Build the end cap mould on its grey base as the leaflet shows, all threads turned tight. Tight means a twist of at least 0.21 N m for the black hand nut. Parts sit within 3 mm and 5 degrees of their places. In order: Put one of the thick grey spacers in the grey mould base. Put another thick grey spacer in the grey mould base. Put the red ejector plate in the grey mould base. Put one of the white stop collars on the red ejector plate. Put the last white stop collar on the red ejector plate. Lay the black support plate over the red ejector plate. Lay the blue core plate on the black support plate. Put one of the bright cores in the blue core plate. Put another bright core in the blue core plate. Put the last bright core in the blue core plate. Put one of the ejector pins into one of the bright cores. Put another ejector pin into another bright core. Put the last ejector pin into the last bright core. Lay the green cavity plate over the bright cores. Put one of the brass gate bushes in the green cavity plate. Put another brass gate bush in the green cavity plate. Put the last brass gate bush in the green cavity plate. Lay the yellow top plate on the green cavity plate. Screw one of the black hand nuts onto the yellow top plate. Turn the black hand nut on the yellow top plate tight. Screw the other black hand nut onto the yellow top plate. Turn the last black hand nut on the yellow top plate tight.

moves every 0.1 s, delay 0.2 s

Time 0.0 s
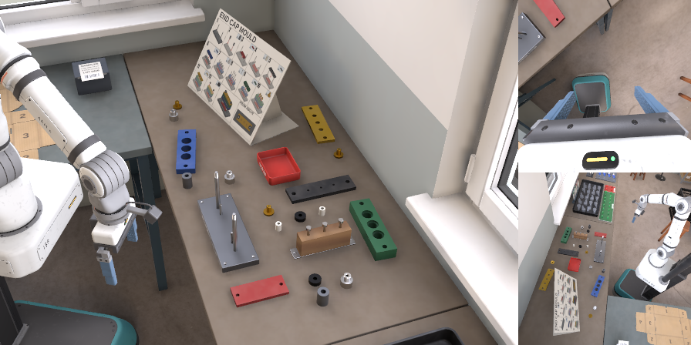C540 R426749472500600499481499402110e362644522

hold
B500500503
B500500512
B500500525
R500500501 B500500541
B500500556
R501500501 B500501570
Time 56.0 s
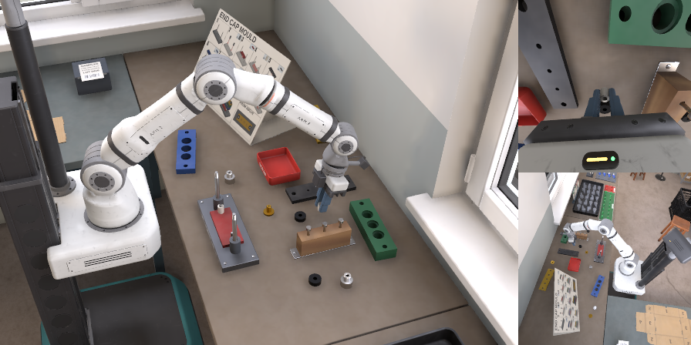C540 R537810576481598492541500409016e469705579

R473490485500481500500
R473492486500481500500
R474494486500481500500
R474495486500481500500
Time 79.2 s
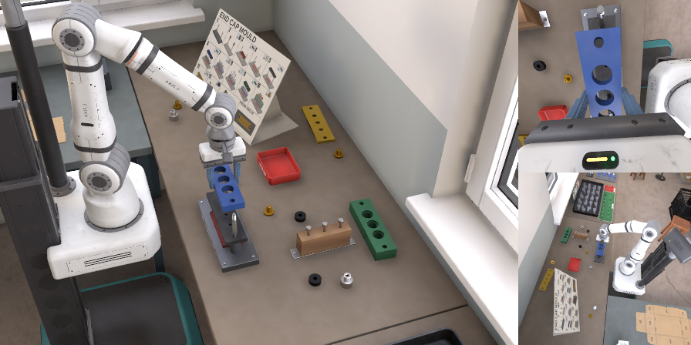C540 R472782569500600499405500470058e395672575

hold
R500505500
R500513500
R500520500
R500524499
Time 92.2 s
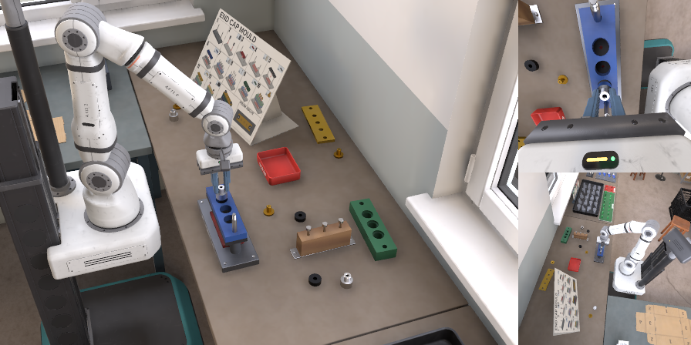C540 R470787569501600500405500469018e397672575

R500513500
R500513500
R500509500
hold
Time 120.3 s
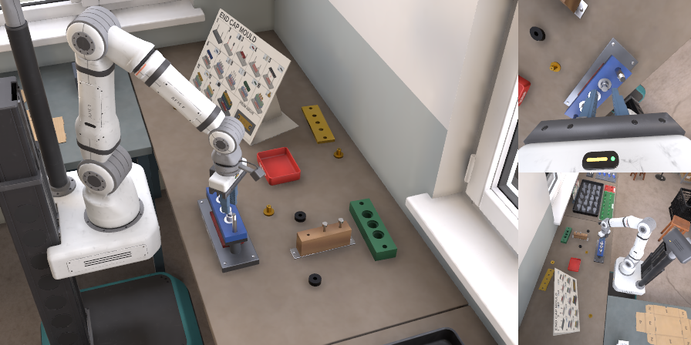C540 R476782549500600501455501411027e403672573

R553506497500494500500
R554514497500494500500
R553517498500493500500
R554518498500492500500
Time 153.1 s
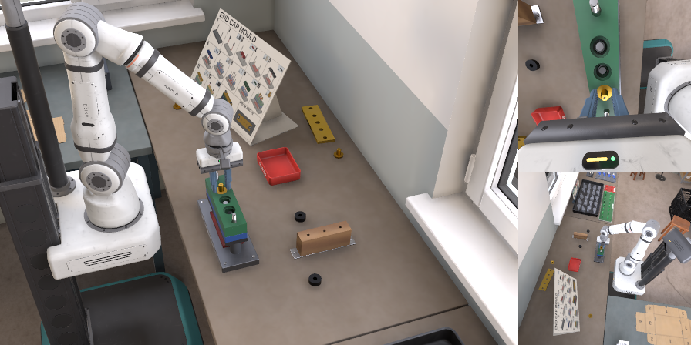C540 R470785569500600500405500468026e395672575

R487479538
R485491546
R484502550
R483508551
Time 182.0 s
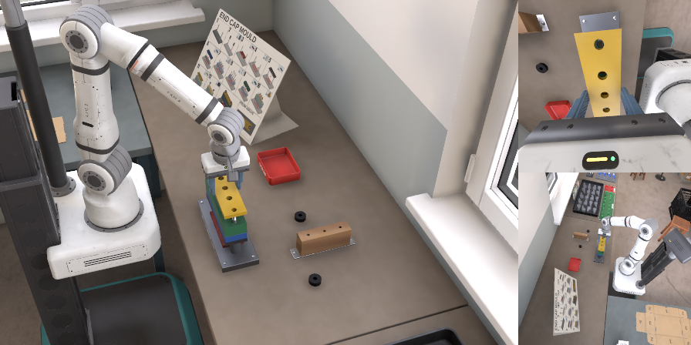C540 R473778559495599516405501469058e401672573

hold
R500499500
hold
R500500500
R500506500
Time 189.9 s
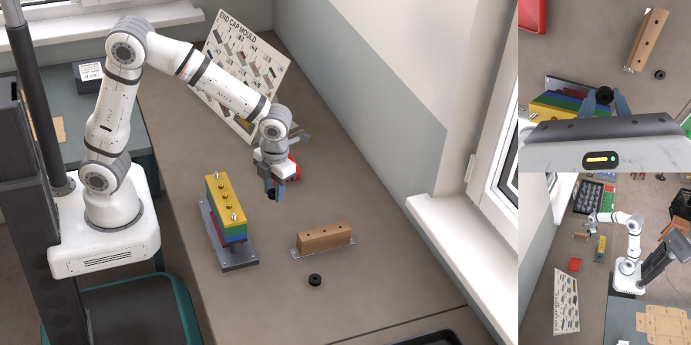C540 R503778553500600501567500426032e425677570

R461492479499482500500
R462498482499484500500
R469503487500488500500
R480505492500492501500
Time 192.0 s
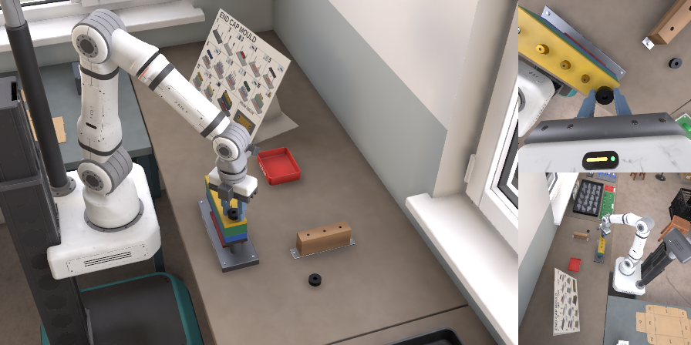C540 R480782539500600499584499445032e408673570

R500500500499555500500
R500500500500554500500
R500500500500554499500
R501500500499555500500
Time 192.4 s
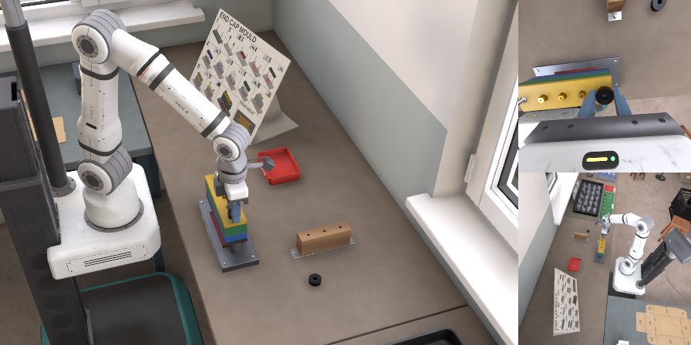C540 R480782539500600499520499402032e408673570

R500500500500555500500
R500500500500554500500
R500500500499554500500
R501500500499555499500
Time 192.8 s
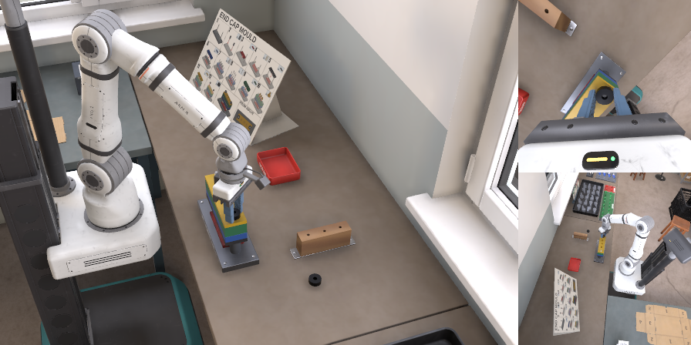C540 R480782539500600499443500418032e408673570

R501500500499555500500
R501500500500555500500
R501500500500554499500
R501500500500554499500
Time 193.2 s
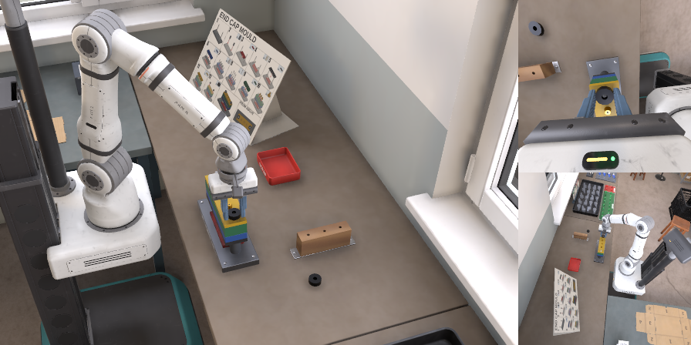C540 R480782539500600499401500483032e408673570

R501500500500555500500
R501500500500555499500
R501500500499555499500
R501500500500555500500
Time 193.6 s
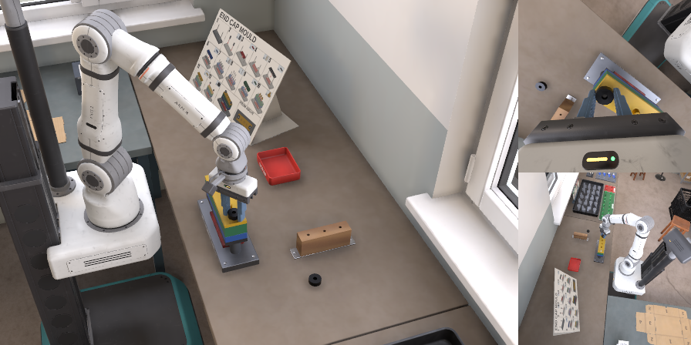C540 R480782539500600499419500559032e408673569

R501500500500554499500
R501500500499551499500
R501500500499533500500
hold
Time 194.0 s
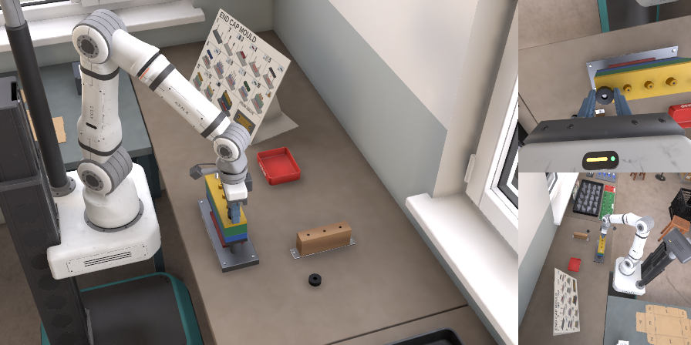C540 R480782539500600499485501599032e408673569

hold
hold
R501500500500500499510
R501500500500500499509
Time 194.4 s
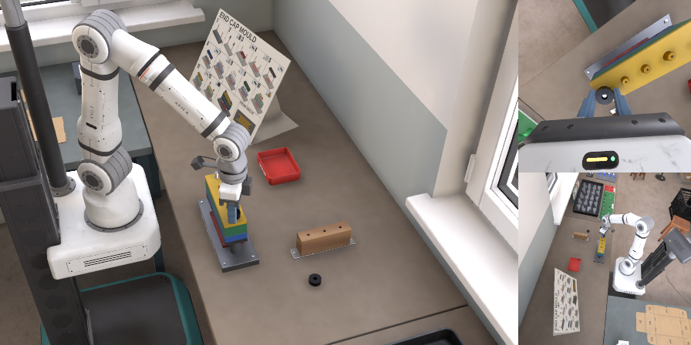C540 R480782539500600499515501599032e408673569

hold
hold
R499500500500487500500
R499500500500466500500
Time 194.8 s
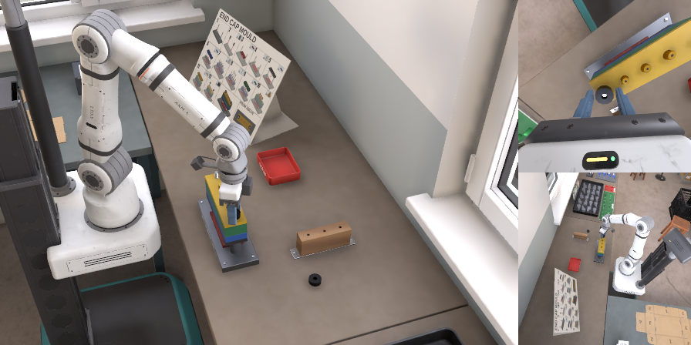C540 R480782539501600499515501599041e408673569

R500500499500451500500
R500500499500445500500
R500500500500444500500
R500500500500445500500
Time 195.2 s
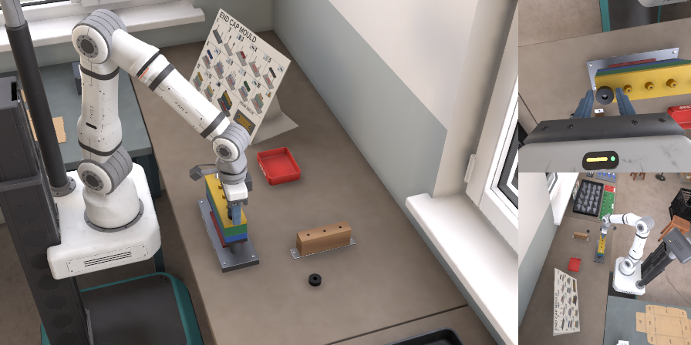C540 R480782539501600499464501593041e408673569

R500500500500445500500
R500500500500444500500
R500500500500444500500
R500500500500445500500
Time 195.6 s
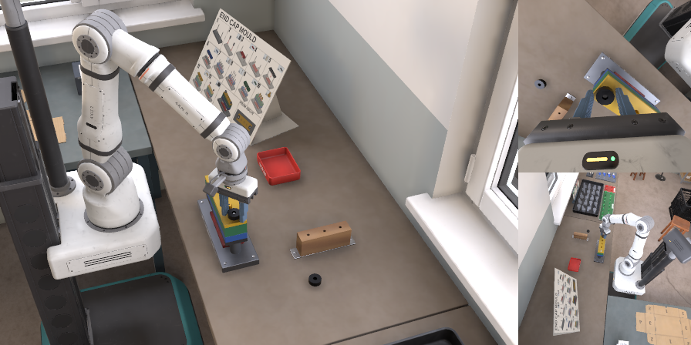C540 R480782539500600499407501538041e408673569

R500500500500445500500
R500500500500445500500
R500499500500444500500
R500500500500444500500
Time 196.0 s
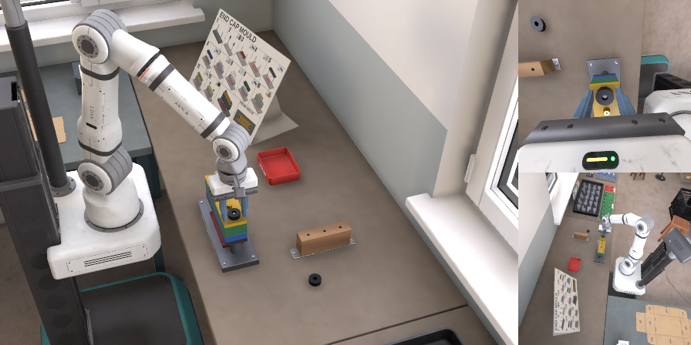C540 R480782539501600499409500459041e408673569

R500500500499445500500
R500500500499445500500
R500499500500444500500
R500500500500444501500
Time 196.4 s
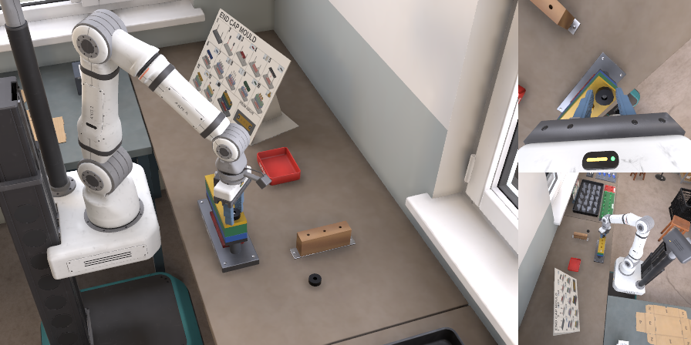C540 R480782539501600499467499405041e408673569

R500500500500445501500
R500500500500445500500
R500500500500445500500
R500500500500444500500
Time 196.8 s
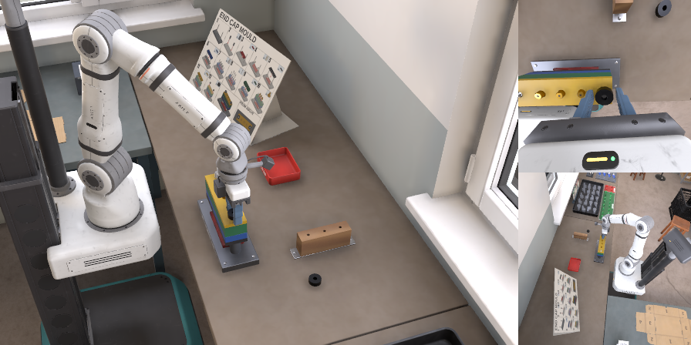C540 R480782539500600499546499411041e408673569

R500500500500444500500
R500499500500445500500
R500499500500445500500
R500500500500445500500
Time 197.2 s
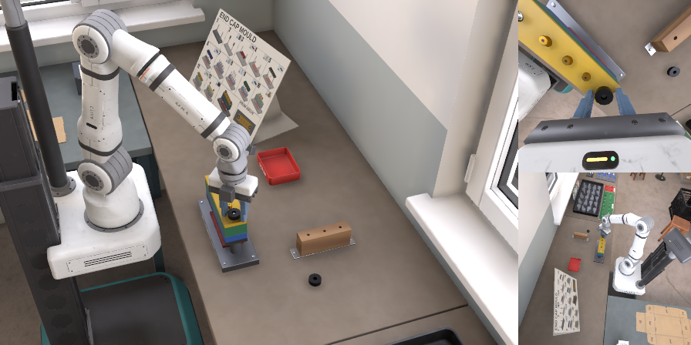C540 R480782539500600499596499473041e408673569

R500500500500444500500
R500500500500444500500
R500500500500455500500
R500500500500473500500
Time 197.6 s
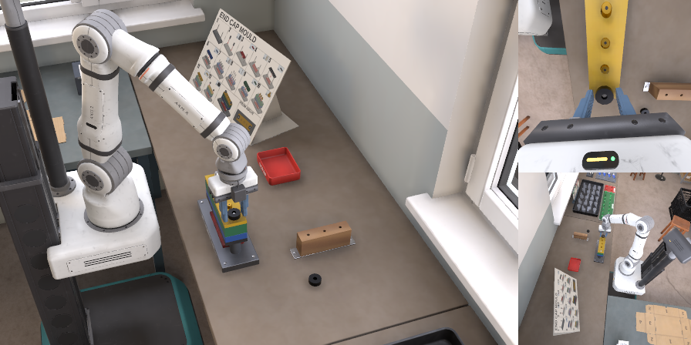C540 R480782539500600499586500552041e408673569

R500500500500488500500
R500500500500496500500
hold
hold
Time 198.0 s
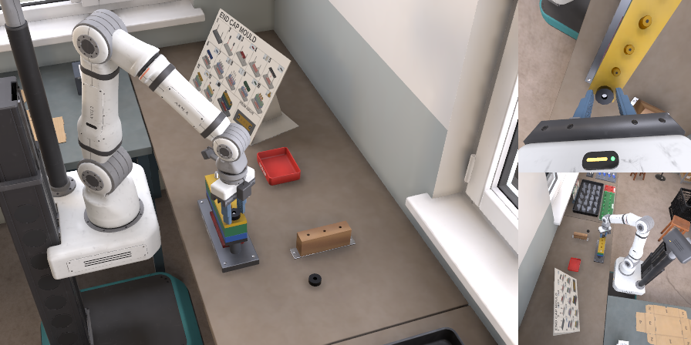C540 R480782539500600499562500578041e408673569

R500500500500500500460
hold
hold
hold
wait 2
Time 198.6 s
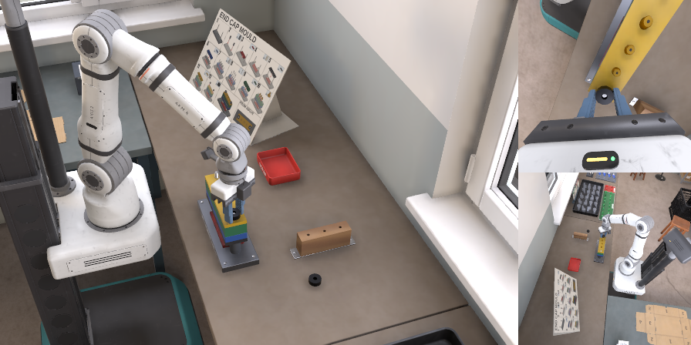C540 R480782539500600499562500579032e408673569

R500499500500512500500
R500499500500534500500
R500499500500550500500
R500499500500556500500
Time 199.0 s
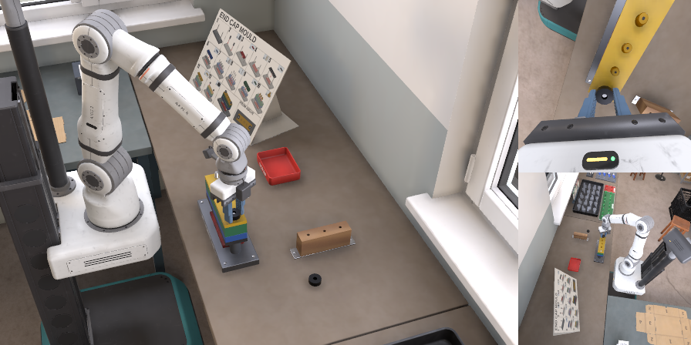C540 R480782539500600499571500570030e408673569

R500499500500556500500
R500499500500556500500
R500499500500556500500
R501499500500557500500
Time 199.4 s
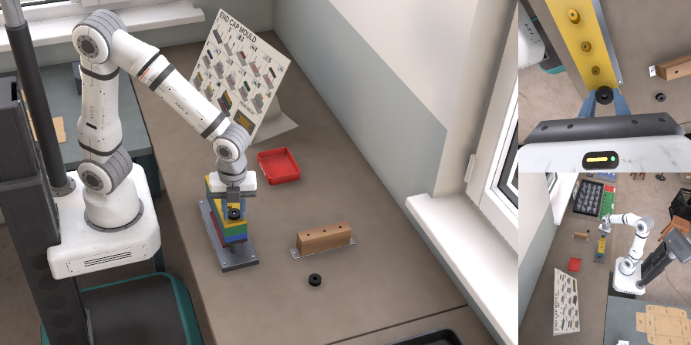C540 R480782539500600499600500497030e408673569

R501499500500557500500
R501499500499556500500
R501499500499556500500
R501500500500556499500
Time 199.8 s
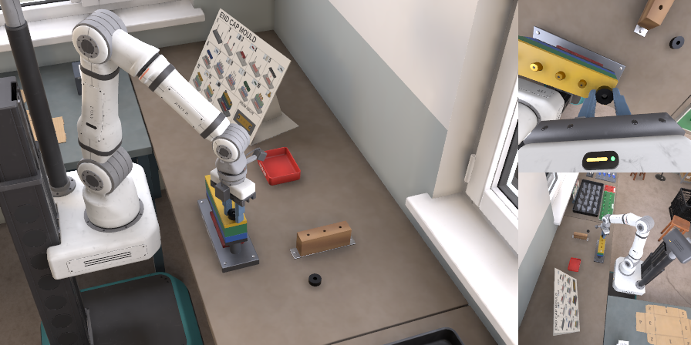C540 R479783539500600499565499424030e408673569

R501500500500556499500
R501500500500556499500
R501500500500556500500
R501500499500556500500
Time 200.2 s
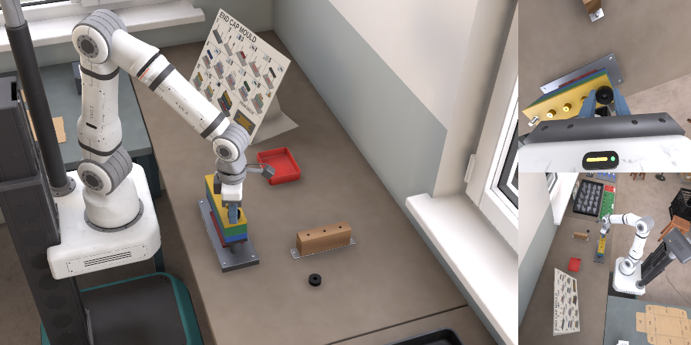C540 R479783539500600499489499401030e408673569

R501500499499556500500
R501500499499557500500
R501499499499557500500
R501499499499556500500
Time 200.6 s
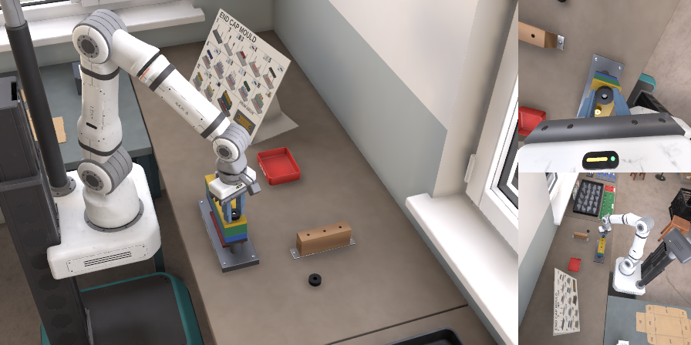C540 R480783539500600500420500440030e408673569

R501499499499556500500
R501499499499556500500
R500499499499556500500
R500499499499556500500
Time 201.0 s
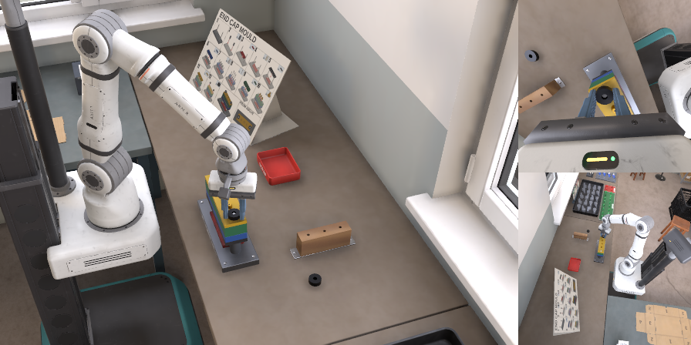C540 R480783539500600500402500518030e408673569

R500500499499556500500
R500500499500556500500
R500499499500556500500
R500500499499556500500
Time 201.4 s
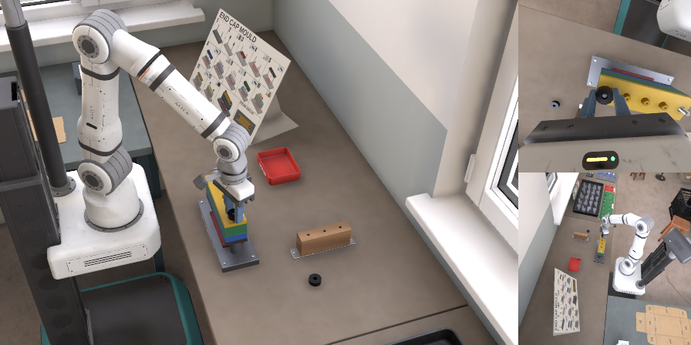C540 R480783539500600499446501584030e408673569

R500499499499544500500
R500499499500523500500
hold
hold
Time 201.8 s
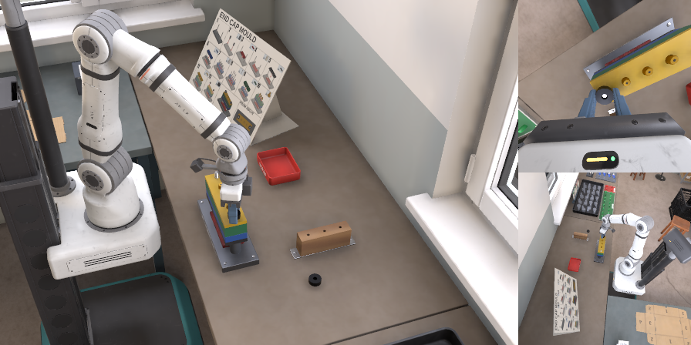C540 R480783539500600499512501599030e408673569

R500499500500499500511
hold
hold
hold
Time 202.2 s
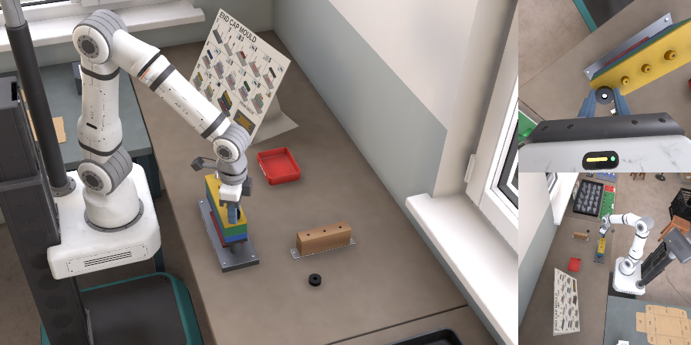C540 R480783539500600499515501599035e408673569

R500500500500496500500
R500500500500478500500
R500500500500457500500
R500500500500447500500
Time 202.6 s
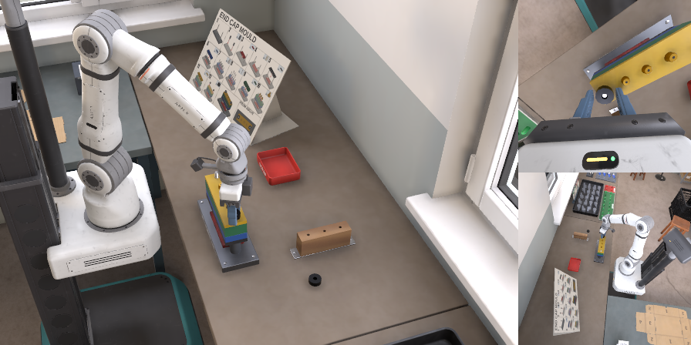C540 R480783539500600499509501600041e408673569

R500500500500445500500
R499500500500444500500
R499500500500444500500
R500500500500445500500
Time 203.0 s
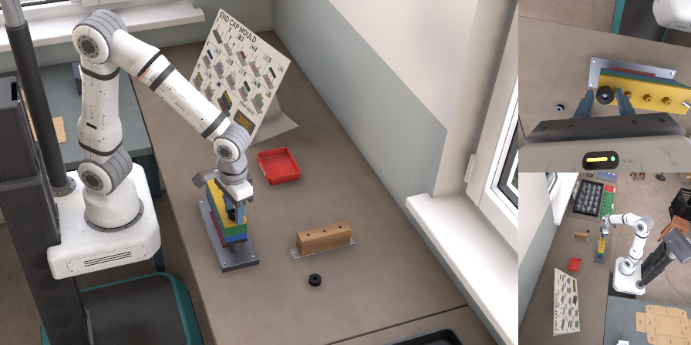C540 R480783539500600499437501578041e408673569

R500500500500445500500
R500500500500444500500
R500500500500444500500
R500500500500445500500
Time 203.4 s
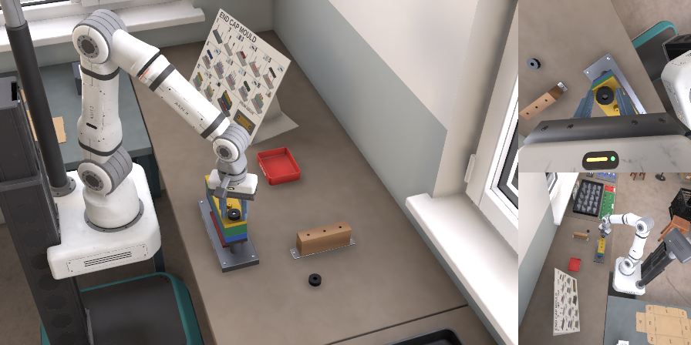C540 R480783539501600499400501508041e408673569

R500500500500445500500
R500499500500445501500
R500500500500444501500
R500500500500444500500
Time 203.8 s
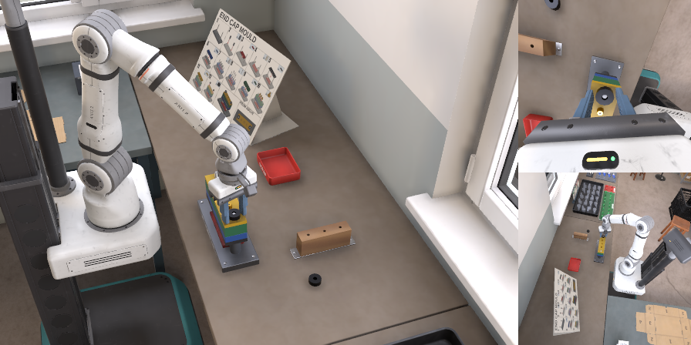C540 R480783539501600499426500433041e408673569

R500500500500445500500
R500499500500445500500
R500500500500444500500
R500500500500444500500
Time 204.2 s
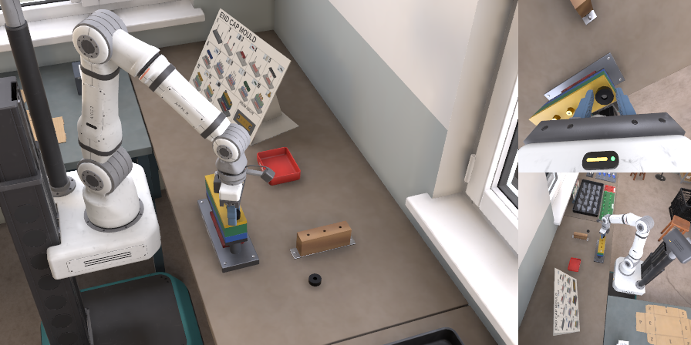C540 R480783539500600499497499400041e408673569

R500500500500445500500
R500500500500445500500
R500500500500445500500
R500499500500444500500
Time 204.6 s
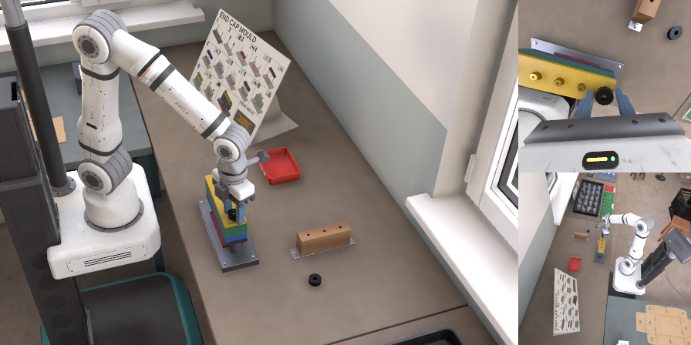C540 R480783539500600499571499430041e408673569

R500500500500444500500
R500500500500445500500
R500500500500445500500
R500500500500444500500
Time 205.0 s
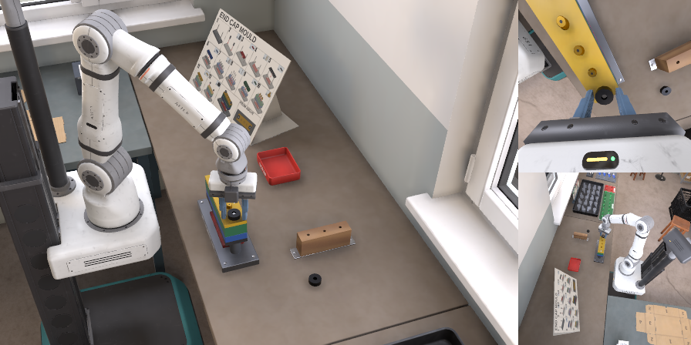C540 R480783539500600499600500503041e408673569

R500500500500447500500
R500499500500463500500
R500499500500481500500
R500500500500493500500
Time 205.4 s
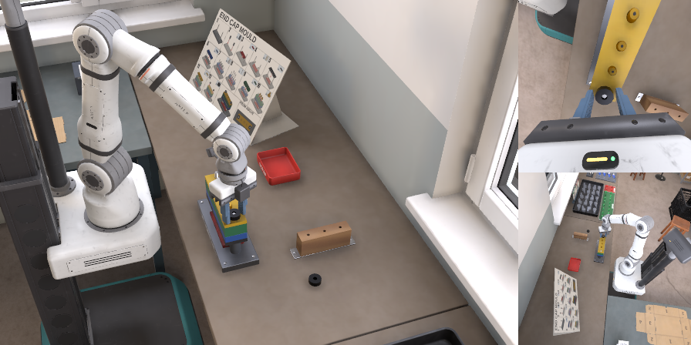C540 R480783539500600499569500572041e408673569

hold
hold
R500500500500500500460
hold
hold
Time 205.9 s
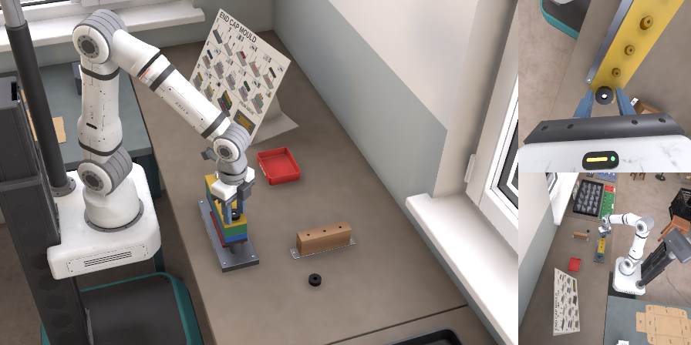C540 R480783539500600499562501579041e408673569

hold
hold
hold
R500499500500504500500
R500499500500523500500
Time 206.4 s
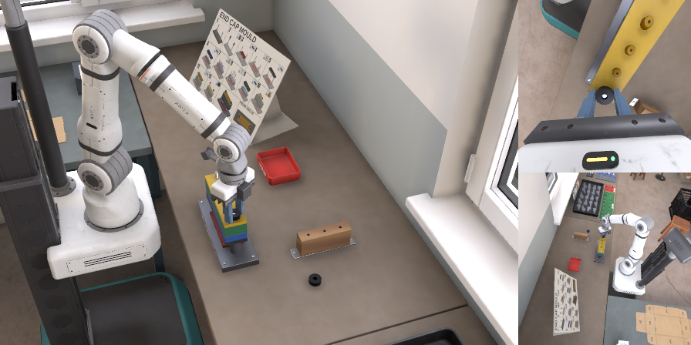C540 R480783539500600499561501579032e408673569

R500499500500544500500
R500499500500554500500
R500499500500556500500
R500499500500556500500
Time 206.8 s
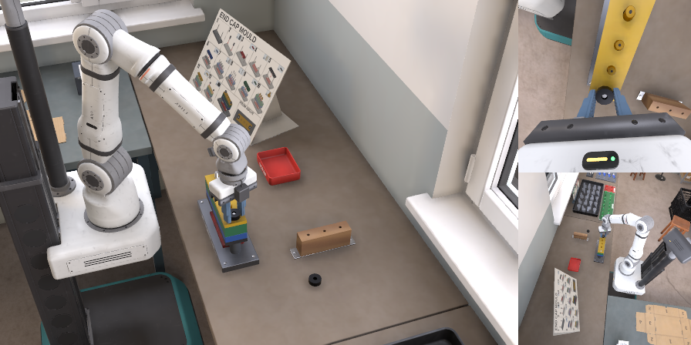C540 R480783539500600499583500555032e408673569

R500499500500556500500
R501499500500557500500
R501499500499557500500
R501499500499556500500
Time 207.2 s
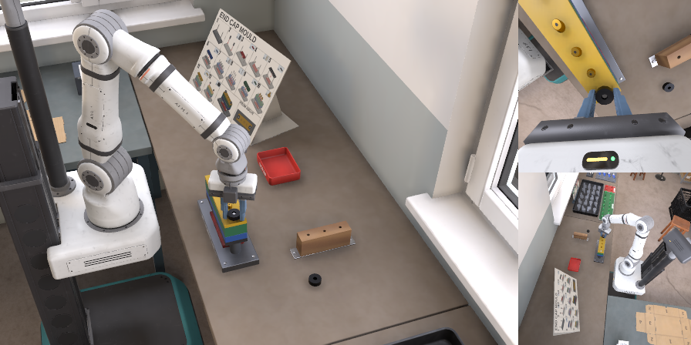C540 R480783539500600499597500477032e408673569

R501499500500556499500
R501499500500556499500
R501499500500556499500
R501500500499556500500
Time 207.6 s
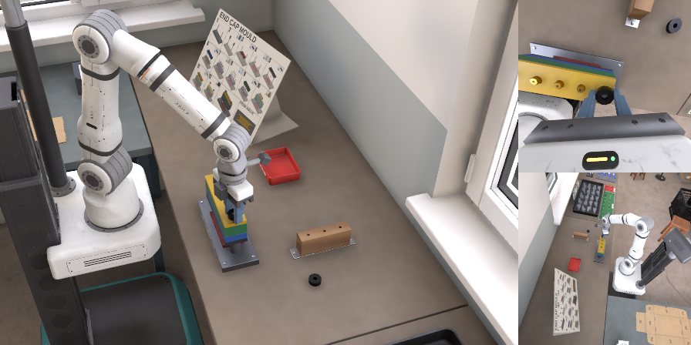C540 R480783539500600499549499413032e408673569

R501500500499556500500
R501499499500556499500
R501499499500557499500
R501499499499557500500
